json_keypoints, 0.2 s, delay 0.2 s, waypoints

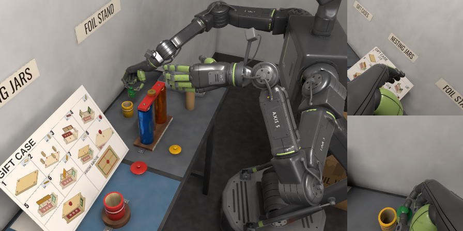R 687 -37 98, 20 48 -85, 92 -39 0, 4, tips 19 33 107, 18 59 108, 6 44 65, -10 42 58, -22 41 52. L 452 271 435, 60 -75 -27, -79 -61 -4, 96, tips 15 12 123, 21 -106 124, 4 -106 125, -13 -107 122, -28 -104 102. Base. Camera 410 1065 942, 7 -75 -66, -100 -9 0
{"right": {"points": [662.7, -94.8, 200.7, 676.4, -32.5, 98.4, 698.1, -41.7, 98.4], "thumb": [19.0, 32.9, 106.6], "index": [18.2, 58.6, 108.1], "middle": [6.3, 44.3, 64.8], "ring": [-10.4, 42.0, 57.7], "little": [-21.5, 40.7, 52.3]}, "left": {"points": [380.4, 361.2, 466.7, 406.7, 235.1, 432.4, 498.2, 306.2, 437.3], "thumb": [15.0, 12.0, 123.1], "index": [21.1, -105.6, 124.2], "middle": [4.0, -106.2, 125.3], "ring": [-12.6, -106.9, 121.5], "little": [-28.1, -104.4, 102.2]}, "base": [0.0, 0.0, 0.000]}

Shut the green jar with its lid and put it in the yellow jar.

{"right": {"points": [666.3, -84.5, 200.5, 682.1, -22.7, 98.4, 700.5, -30.6, 98.4], "thumb": [18.7, 34.8, 104.7], "index": [18.5, 54.9, 105.7], "middle": [6.3, 44.1, 66.2], "ring": [-10.6, 41.9, 59.1], "little": [-21.5, 40.7, 54.3]}, "left": {"points": [380.5, 360.4, 467.0, 406.7, 234.3, 432.7, 498.3, 305.4, 437.7]}}
